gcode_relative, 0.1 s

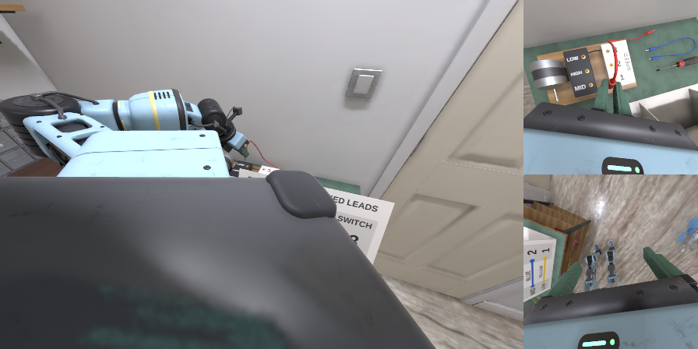R 389 -186 361, 0 0 -100, 0 -100 0, 110. L 194 626 224, 45 23 -86, 47 -88 1, 10. Base. Head 72 42. Camera 87 80 608, 23 71 -67, 95 -31 0

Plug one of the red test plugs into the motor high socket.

T2 G91 G1 X-2.5 Y2.1 Z0.5 A0.2 B0.5 C0.6 S0.0
